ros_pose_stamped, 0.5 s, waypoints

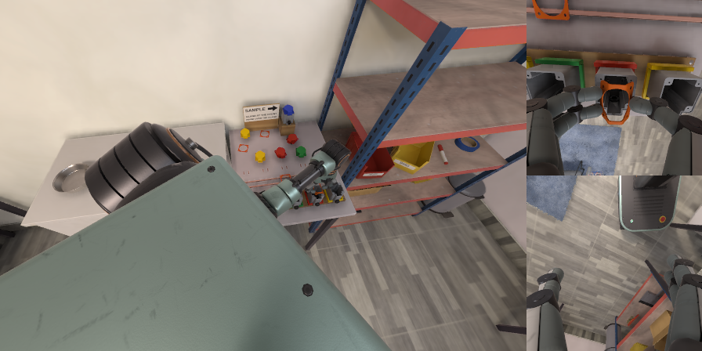R 182 -255 99, 0 0 -100, 0 100 0, 126, tips 0 -75 146, 12 74 147, -12 74 147. L 511 214 86, -1 0 -100, 87 -50 -1, 30, tips 0 26 130, 12 -21 131, -12 -21 131. Base. Head 51 57. Camera 96 54 795, 34 42 -84, 78 -63 0
right_pose: {position: {x: 0.1817, y: -0.2553, z: 0.0991}, orientation: {x: 0.000, y: 1.000, z: -0.001, w: 0.002}}
right_gripper: {position: 0.1261}
right_thumb: {thumb_x: 0.0000, thumb_y: -0.0749, thumb_z: 0.1456}
right_index: {index_x: 0.0115, index_y: 0.0736, index_z: 0.1467}
right_middle: {middle_x: -0.0115, middle_y: 0.0736, middle_z: 0.1467}
left_pose: {position: {x: 0.5112, y: 0.2145, z: 0.0863}, orientation: {x: -0.866, y: -0.500, z: 0.003, w: 0.003}}
left_gripper: {position: 0.0299}
left_thumb: {thumb_x: 0.0000, thumb_y: 0.0258, thumb_z: 0.1298}
left_index: {index_x: 0.0115, index_y: -0.0213, index_z: 0.1306}
left_middle: {middle_x: -0.0115, middle_y: -0.0211, middle_z: 0.1307}
base: {forward: 0.0000, left: 0.0000, turn_left: 0.000}
head: {pan: 0.894, tilt: 1.000}

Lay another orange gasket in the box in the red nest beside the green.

right_pose: {position: {x: 0.1817, y: -0.2554, z: 0.0991}, orientation: {x: 0.000, y: 1.000, z: -0.002, w: 0.003}}
left_pose: {position: {x: 0.5117, y: 0.2135, z: 0.0853}, orientation: {x: -0.866, y: -0.500, z: 0.003, w: 0.001}}
left_gripper: {position: 0.0273}
left_thumb: {thumb_x: 0.0000, thumb_y: 0.0248, thumb_z: 0.1296}
left_index: {index_x: 0.0115, index_y: -0.0204, index_z: 0.1306}
left_middle: {middle_x: -0.0115, middle_y: -0.0204, middle_z: 0.1306}
head: {pan: 0.892, tilt: 1.000}
